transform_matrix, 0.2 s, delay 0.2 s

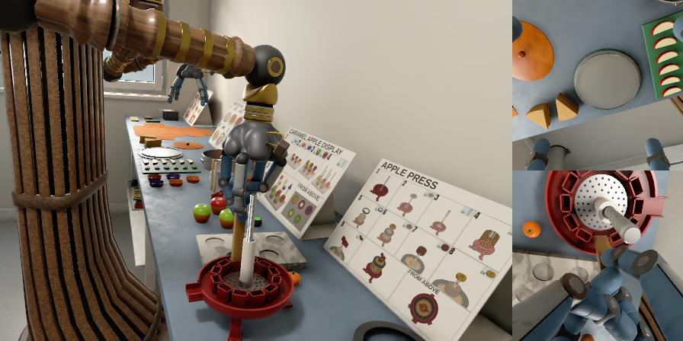R 517 -549 198, -3 -10 -99, -93 37 -1, 0, tips 0 34 121, 19 0 182, -1 19 181, 18 0 148. L 216 600 287, 0 0 -100, 71 -71 0, 195, tips 0 110 179, 110 0 179, 0 -110 179, -110 0 179. Base. Camera 495 -1229 479, 5 96 -28, 100 -2 9
right matrix: -0.371 -0.928 -0.033 0.517 -0.923 0.373 -0.100 -0.549 0.105 -0.007 -0.994 0.198; gripper: 0.000; thumb: 0.000 0.034 0.121; index: 0.019 0.000 0.182; middle: -0.001 0.019 0.181; ring: 0.018 0.000 0.148
left matrix: 0.708 0.706 0.004 0.216 0.706 -0.708 0.000 0.600 0.003 0.003 -1.000 0.287; gripper: 0.195; thumb: 0.000 0.110 0.179; index: 0.110 0.000 0.179; middle: 0.000 -0.110 0.179; ring: -0.110 0.000 0.179
base: 0.000 0.000 0.000

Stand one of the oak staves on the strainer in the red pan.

right matrix: -0.371 -0.928 -0.031 0.517 -0.923 0.373 -0.099 -0.549 0.104 -0.008 -0.995 0.187; index: 0.013 0.005 0.179; middle: 0.005 0.007 0.176; ring: 0.018 0.000 0.146
left matrix: 0.708 0.706 0.003 0.217 0.706 -0.708 -0.001 0.600 0.001 0.003 -1.000 0.287
